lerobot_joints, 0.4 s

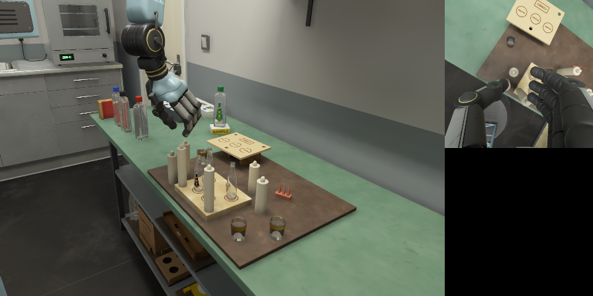R joints 19 54 -12 137 -27 -38 82, 505 -208 224, 41 -5 -91, 14 -98 12, 40, tips 0 -33 176, 30 30 178, 0 30 178, -30 30 178. Torso joints 853. Base. Camera -187 -835 550, 76 51 -40, 57 -82 2
{"j1.pos": 18.5, "j2.pos": 54.3, "j3.pos": -11.7, "j4.pos": 137.3, "j5.pos": -26.6, "j6.pos": -38.2, "j7.pos": 82.1, "grip.pos": 26, "thumb_x.pos": 0.0, "thumb_y.pos": -32.7, "thumb_z.pos": 176.3, "index_x.pos": 30.3, "index_y.pos": 30.2, "index_z.pos": 178.0, "middle_x.pos": 0.0, "middle_y.pos": 30.4, "middle_z.pos": 178.5, "ring_x.pos": -30.3, "ring_y.pos": 30.1, "ring_z.pos": 178.3, "t1.pos": 853.3, "forward.pos": 0.0, "left.pos": 0.0, "turn_left.pos": 0.0}

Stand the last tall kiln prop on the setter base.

{"j1.pos": 18.6, "j2.pos": 58.1, "j3.pos": -11.9, "j4.pos": 133.2, "j5.pos": -33.2, "j6.pos": -38.5, "j7.pos": 79.9, "grip.pos": 26, "thumb_x.pos": 0.0, "thumb_y.pos": -33.0, "thumb_z.pos": 176.4, "index_x.pos": 30.3, "index_y.pos": 29.5, "index_z.pos": 178.0, "middle_x.pos": 0.0, "middle_y.pos": 30.5, "middle_z.pos": 178.4, "ring_x.pos": -30.3, "ring_y.pos": 30.3, "ring_z.pos": 178.3, "t1.pos": 852.2, "forward.pos": 0.0, "left.pos": 0.0, "turn_left.pos": 0.0}
